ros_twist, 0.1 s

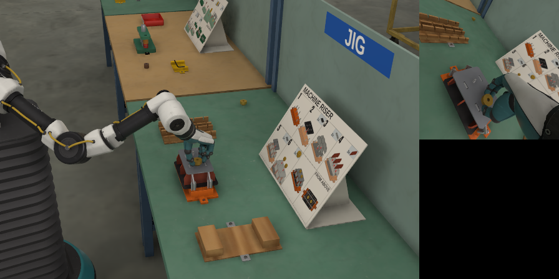R 562 -510 100, -1 0 -100, 95 31 -1, 23, tips 14 28 124, 24 67 125, 6 67 124, -10 40 63, -21 40 56. Base. Camera -2 -1754 960, 38 78 -50, 90 -43 1

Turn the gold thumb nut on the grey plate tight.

twist: {linear: {x: -0.001, y: 0.003, z: 0.001}, angular: {x: -0.01, y: 0.02, z: -1.82}}
gripper: {position: 0.009}
thumb: {thumb_x: 0.009, thumb_y: 0.024, thumb_z: -0.009}
index: {index_x: -0.003, index_y: -0.021, index_z: -0.004}
middle: {middle_x: 0.000, middle_y: -0.012, middle_z: -0.004}
ring: {ring_x: 0.000, ring_y: 0.000, ring_z: 0.000}
little: {little_x: 0.000, little_y: 0.000, little_z: 0.000}
cmd_vel: {linear: {x: 0.000, y: 0.000}, angular: {z: 0.00}}
